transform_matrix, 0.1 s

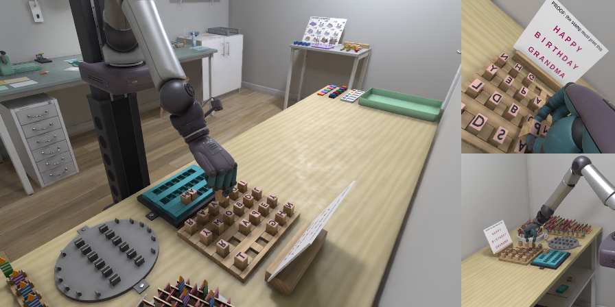R 672 -151 91, 1 0 -100, 100 3 1, 7, tips 15 32 124, 16 61 125, 6 45 62, -10 42 56, -22 42 51. Camera 1024 -537 503, -55 66 -51, 76 65 2
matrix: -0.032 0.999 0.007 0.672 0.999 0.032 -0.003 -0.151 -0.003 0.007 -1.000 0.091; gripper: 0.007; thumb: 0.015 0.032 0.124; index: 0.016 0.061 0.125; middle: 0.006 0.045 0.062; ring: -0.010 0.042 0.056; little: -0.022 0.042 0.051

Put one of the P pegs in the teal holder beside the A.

matrix: -0.034 0.999 0.000 0.610 0.999 0.034 0.002 -0.148 0.002 0.000 -1.000 0.090; gripper: 0.000; thumb: 0.020 0.069 0.104; index: 0.023 0.024 0.103; little: -0.021 0.041 0.051
